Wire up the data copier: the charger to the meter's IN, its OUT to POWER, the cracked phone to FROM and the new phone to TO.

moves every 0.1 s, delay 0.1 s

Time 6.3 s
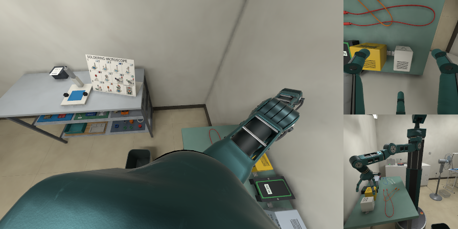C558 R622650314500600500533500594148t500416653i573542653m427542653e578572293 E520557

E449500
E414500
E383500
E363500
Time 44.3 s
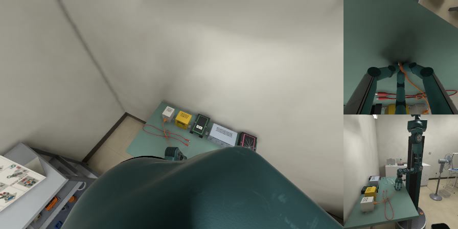C558 R514711289490597524420478556009t500489652i512507653m489506651e494646221 E462557

R502497501500497500500i494495496
R505495503500493500500i493494496
R509495507500487500500i493494496
R513496510500480500500i493494496
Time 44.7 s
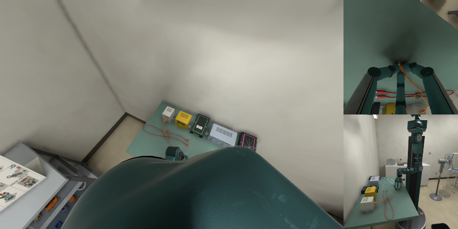C558 R516709291487597523415477548009t500489652i512507653m489506651e494646222 E462557

R517498511500474500500i493494496
R520499513500470500500i493494496
R521500514500469500500i493494496m503499499
R521500514500469499500t500504498i492493495m503498498
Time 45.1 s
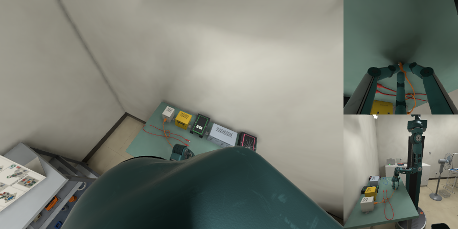C558 R523709296479596515403477510009t500489652i512507653m489506651e493647228 E462557

R521500513500469499500t501505498i491492495m504498498
R520500513501469500500i491492494
R520500513501469500500i492492495
R519501512500471499500i492492495
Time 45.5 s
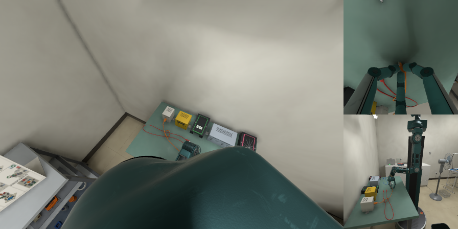C558 R532709302474596505408477467008t500489652i512507653m489506651e496648237 E462557

R516502511500476499500t501505497i492492495
R511504508500482500500t501504498i493493496m502499500
R506505504500489500500t501503498i494494496m500501500
R503504501i494494496
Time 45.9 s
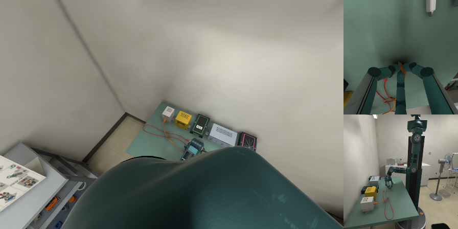C558 R537711305474596498421477444008t500489652i512507653m489506652e500648242 E462557

Ri493493496
Ri493493496m501500500
Ri493493496m501500500
R500501500i493493496m501500500
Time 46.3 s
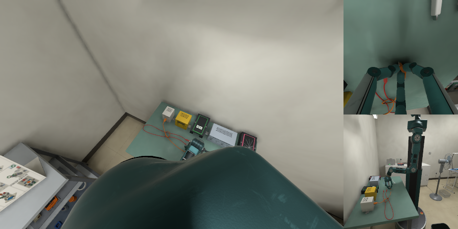C558 R537711305474597498421478443009t500489651i512507653m489506652e500648243 E462557

Ri493493496m501500500
Ri493493496m501500500
Rt500502499i497497498
Rt500501500i499500500
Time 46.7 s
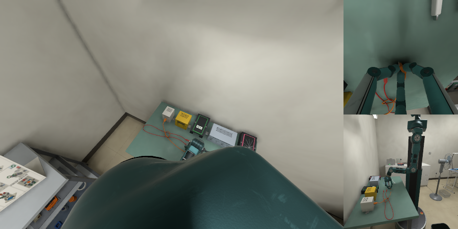C558 R537711305474597498421477443009t500489651i513507653m489506652e500648243 E462557

Rt500499500i501500500m499501500
Rt500498500i501501500m498501500
Rt500497500i502501500m497502500
Rt500496500i502501499m496502500
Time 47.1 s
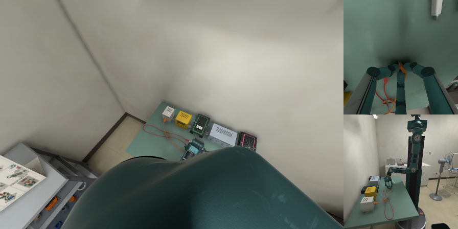C558 R537711305474597498421477443012t500487651i515508653m488507651e500648243 E462557

Rt500490501i506503500m492505501
Rt500489501i504503500
Rt500488502i503502500m496503501
Rt500490502
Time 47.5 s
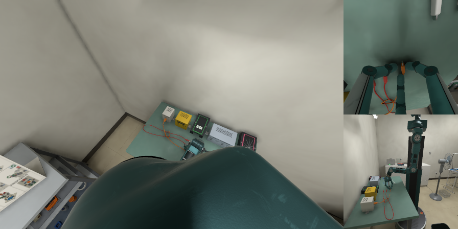C558 R537711305474597498421478443026t500481650i519511653m481511652e500648243 E462557

R500500500t500491503
R500497500t500491503
R500492501
R500486501500500499500t500495502
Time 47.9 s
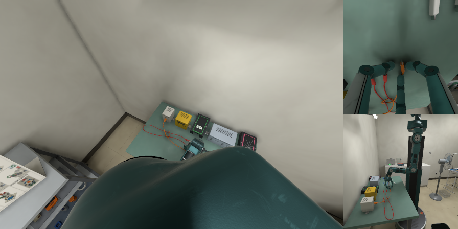C558 R537709305474597498421478443032t500472653i519511653m480511652e500648242 E462557

R498479501502501496500t500505500i498499500m503498500
R495473500504502492500t500507499
R492471500505504485500t500508499i498499500
R489474500507506479500t500504499i496498499m503498499
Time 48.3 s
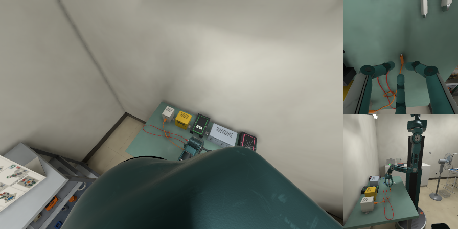C558 R536699305486599503417490445025t500477653i518510653m483510652e496648237 E462557

R487480500509507476500t500506498i492495497m507496497
R486487500509507474500t500502500i499500500m499500500
R486494501509507474500i502501501m498501501
R487499502510507473500
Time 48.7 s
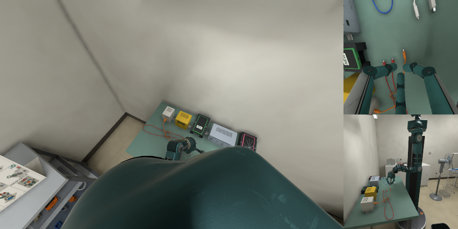C558 R531693306523596515415528455019t500481652i514508652m485509652e496647223 E462557

R488503502510508473500
R487507503510508473500
R487512503510507473500
R487517503510506474500
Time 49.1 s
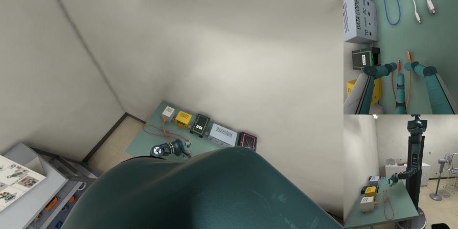C558 R527695306560576524430565470021t500481653i516509653m484509652e502647228 E462557

R488519503509506478500
R491520502507505483500
R494518501504504488500
R497512500502502493500
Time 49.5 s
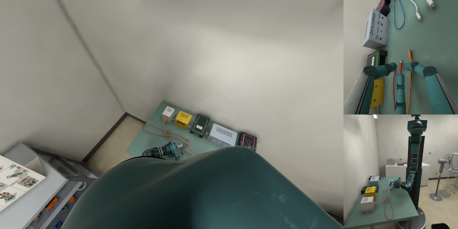C558 R523702307580554527448584483021t500481653i516509653m484509652e496648242 E462557

R499507499501501497500
R500503499500501499500
hold
hold
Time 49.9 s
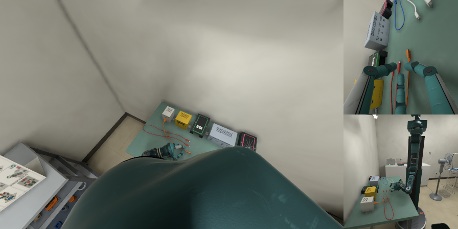C558 R523704307582551526451586485021t500481653i516509653m484509652e494648246 E462557

hold
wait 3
R503501499500502500500
R506502499500504500500
R511504498500508500500
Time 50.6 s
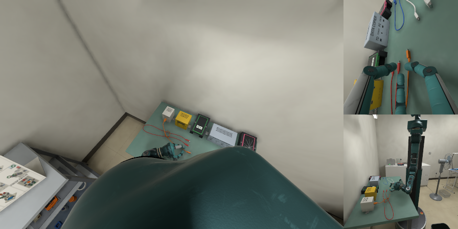C558 R524704307582551524451586486021t500481653i516509653m484509652e494648247 E462557

R515506497500512500500
R518507496499514500500
R517508497499514500500
R514509497500511500500
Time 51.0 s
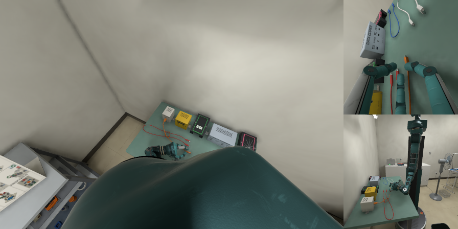C558 R530707305585551510449586493021t500481653i516509653m484509652e491647256 E462557

R509509497500506500500
R505508497500503500500
R503506499
R502505500
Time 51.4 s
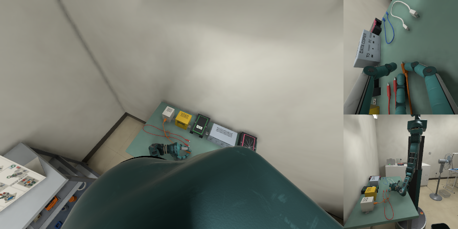C558 R534710304586551503449586498021t500481653i516509653m484509652e489645263 E462557

R501504500
hold
Rt500505500i497498501m503498501
hold
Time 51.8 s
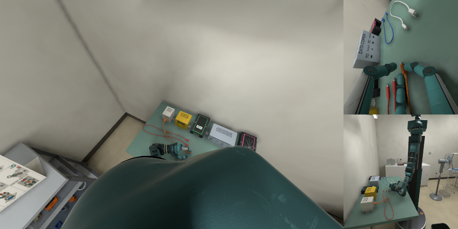C558 R534711305586551503449586499019t500481653i515509652m485509652e489644265 E462557

Rt500505500i497498501m503498501
Rt500505500
Rt500505500i501500500m499501500
Rt500505500
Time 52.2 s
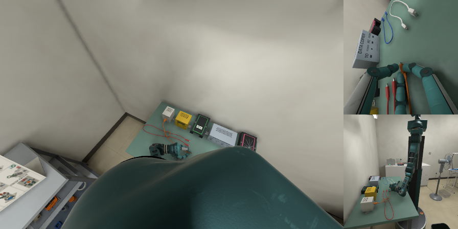C558 R534711304586551503449586498009t500488653i511507653m488507653e489644265 E462557

Rt500505500
Rt500505499
Rt500502498i496498498m503498498
Rt500504496i492495496m508496496
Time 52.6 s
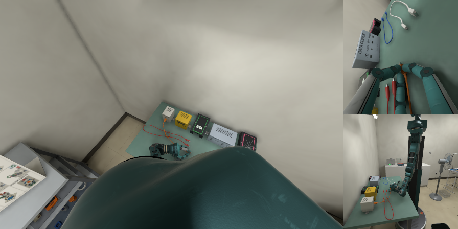C558 R534711304586551503449586498006t500493653i511507652m488507652e489644265 E462557

Rt500506496i489494494m511494495
hold
Rm509495495
Rt500504498
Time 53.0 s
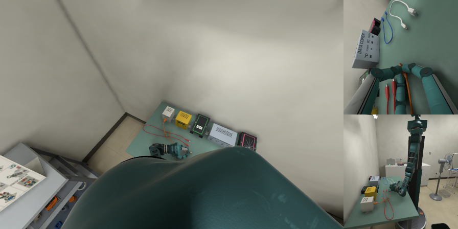C558 R534711304586551503449586498002t500495651i510506652m490506651e489644265 E462557

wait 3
Rm509495495
hold
hold
R501499499t500509495i483490489m516491490
R500496499t500515491i476486482m523487483
R500491501499499500500i475486481m524487482
R499486503498498500500
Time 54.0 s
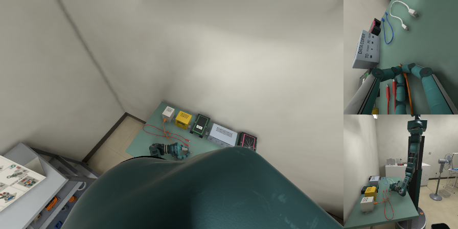C558 R534710304586552503448586498000t500497650i510506651m491505651e490645261 E462557

R496482506494495498500i475486481
R493478511490491496500m523487483
R491477517485487495500m523487483
R489479520481485494500
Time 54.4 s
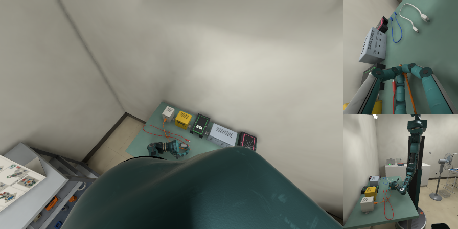C558 R532701309587549506453586480000t500497650i510505651m491505650e492647254 E462557

R488484522479483492500
R487488522479482491500
R487492521479483491500
R488495521479483490500
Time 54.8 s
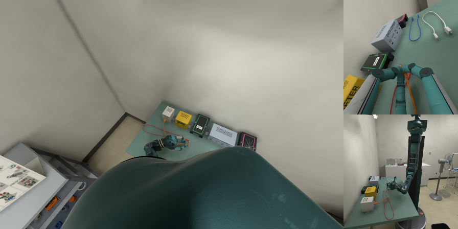C558 R526695318590540514473579445000t500497650i509505651m491505650e492647252 E462557

R488497522479483490500t500512493m524488483
R488499522480483489500i474486481m524488483
R488500521480483489500i474486480m524488483
R488501521480482489500i474486480m524488482
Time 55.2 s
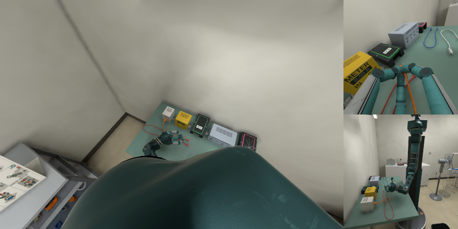C558 R521694327592531525501561420000t500497650i509505651m491505650e492647252 E462557

R489502521481482488500i474486480m524488482
R489504520481483487500i474486480m524488483
R489506520481483487500t500511493i474486480m524488483
R489508520482483487500i474486480m524488483
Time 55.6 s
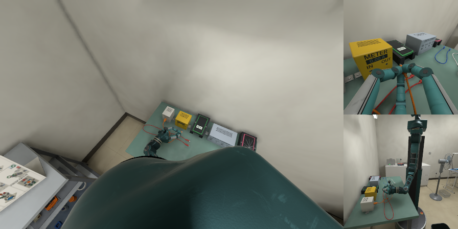C558 R516695337589523540531533411000t500497650i509505651m491505650e493648251 E462557

R489512520482483487500i474486480m524488482
R489515520482483486500i474486480m524488482
R490516518484484487500i474486479m525488482
R492516515487486489500i474486479m525488482
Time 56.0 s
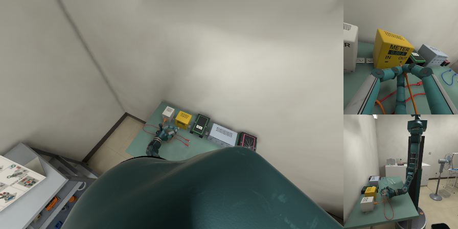C558 R511701345582517555556502417000t500497650i509505651m491505650e493647253 E462557

R494513511491490493500i474486479m525488482
R497509507494494496500i474487479m525489482
R498504503t500515489i476486482m523487483
hold
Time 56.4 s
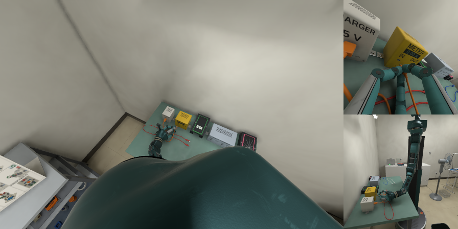C558 R509705349577517562563489423000t500497650i509505651m491505650e492647256 E462557

R500500500500500500500
hold
hold
hold
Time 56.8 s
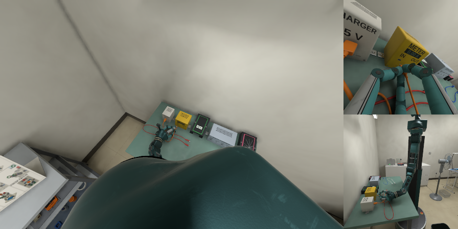C558 R509705349577517562564489424000t500497649i509505651m491505650e492647256 E462557

hold
hold
hold
R501500501501499500500
R502499503
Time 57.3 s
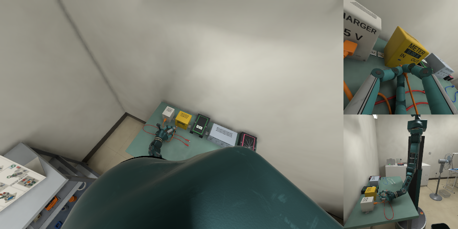C558 R509705349577517562564490424000t500497649i509505651m491505650e492647256 E462557

R503499506502499499500
R503499507502498499500
R503500506
R503500505
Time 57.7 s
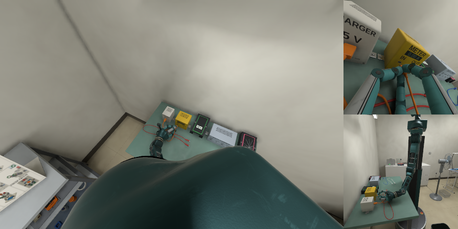C558 R511704351575514564565491425000t500497649i509505651m491505650e492646258 E462557

R502500504
R502500503
hold
R502500502
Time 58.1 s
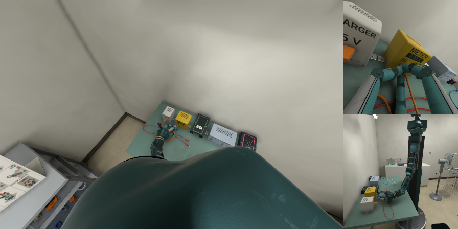C558 R511705353575514564565491425000t500497649i509505651m491505650e492646260 E462557

R502500503
R502500505
R503499508
R505498510
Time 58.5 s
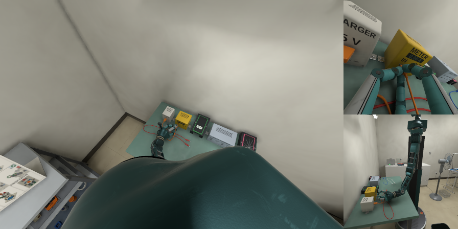C557 R512705353575514564566490425000t500498649i509505651m491505650e492646261 E462557

R505498510
R505499509
R505499509
hold
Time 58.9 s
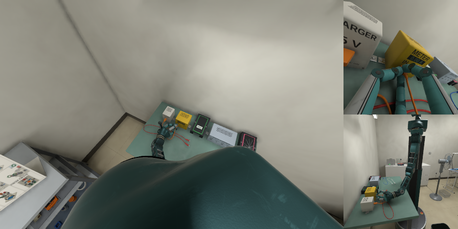C557 R513705355575514564565490425000t500498648i509505651m491505650e493645263 E462557

R506498508
hold
hold
R505498506
R503499505
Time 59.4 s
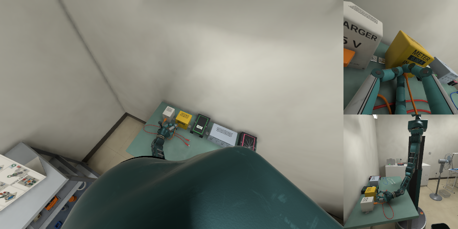C557 R513705355575515564565490425000t500498648i509505651m491505650e493645263 E462557

R502499502
R501499500
R500500498
R499500497
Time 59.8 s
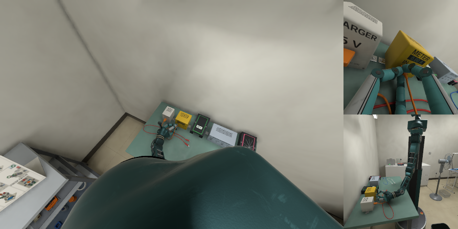C558 R511704354575515564566491425000t500498648i509505651m491505650e492646261 E462557

hold
hold
hold
R499500498
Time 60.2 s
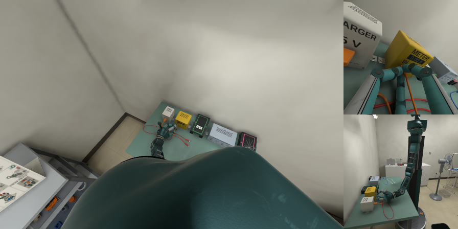C558 R511704353575514564565491425000t500498648i509505651m491505650e492646260 E462557

hold
hold
R501500503
R503499507
R503499507
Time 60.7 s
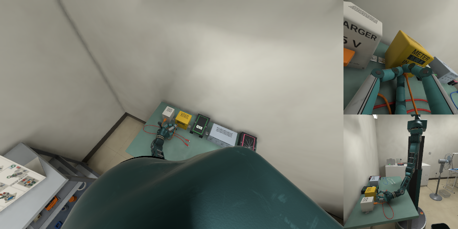C557 R512705355575514564565491425000t500498648i509505651m491505650e492645262 E462557

hold
R502499504
R500500500t500513492i476486483m522487484
Rt500506496i483490489m516491490
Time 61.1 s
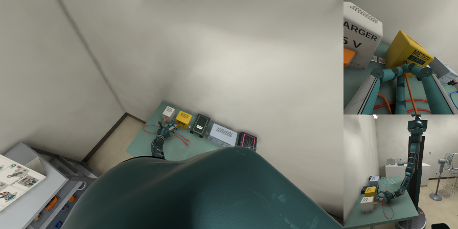C558 R512705354576514564565491425000t500498648i509505651m491505650e492645262 E462557

Rt500494501i496497497m504498498
Rt500485504i505503501m494503502
Rt500484504i506504501m493504502
Ri507504501m493504502
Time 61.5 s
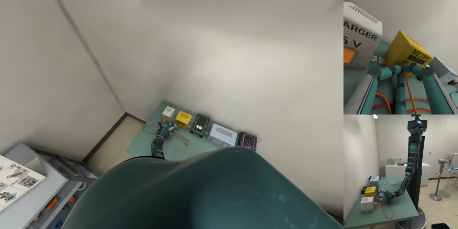C558 R512704354575514564565491425013t500486652i513507652m487507652e492645262 E462557

Rt500496501i504502501m494503502
R500500500t500495501i501501500m495503501
Rt500495502
R498500498t500495502
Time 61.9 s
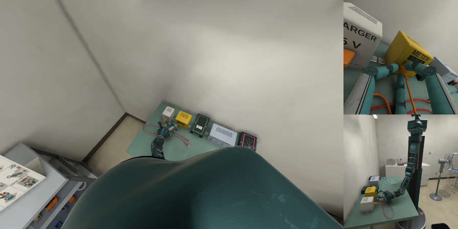C558 R512704354575514564565491425019t500484651i517510652m484509652e492646261 E462557

R495500497t500495502
R489499493t500495502
R483497489t500498500
R479492484t500501499
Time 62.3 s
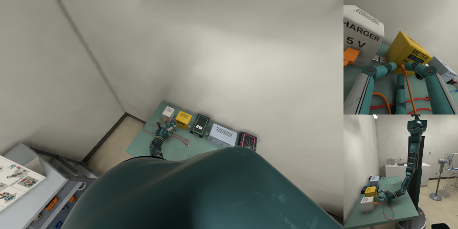C558 R507704351575515564566491425024t500479653i516509652m482510653e491646258 E462557

R478487480t500502499
R480481478m501499500
R484478478
R490481483m502499499
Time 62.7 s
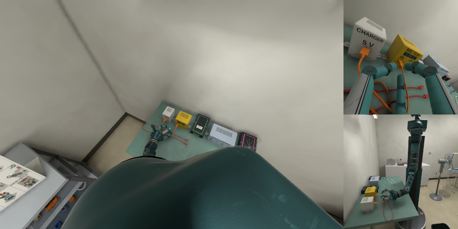C558 R499697343575515564566491425023t500480652i516509652m482511653e494648246 E462557

R494487488
R497494495
R499498499
hold
